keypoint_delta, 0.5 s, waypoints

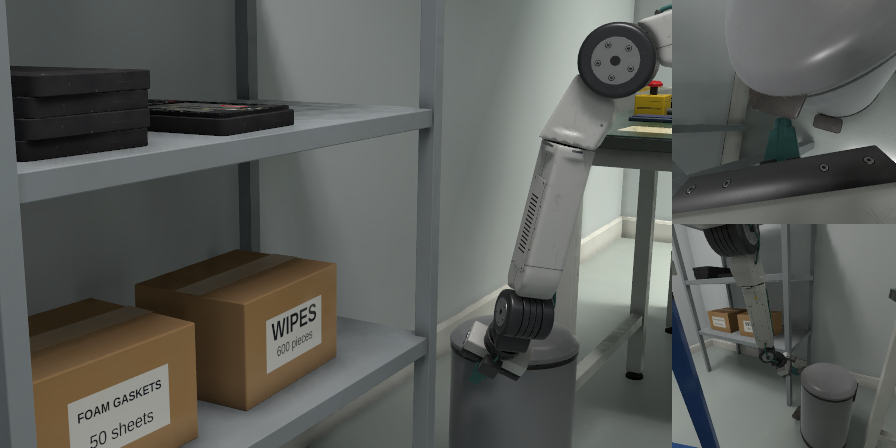R 259 616 1577, -22 73 65, 89 42 -17, 0. Camera 945, 0 21 98, 100 0 0

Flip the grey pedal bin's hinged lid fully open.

R505462508497498500505502498
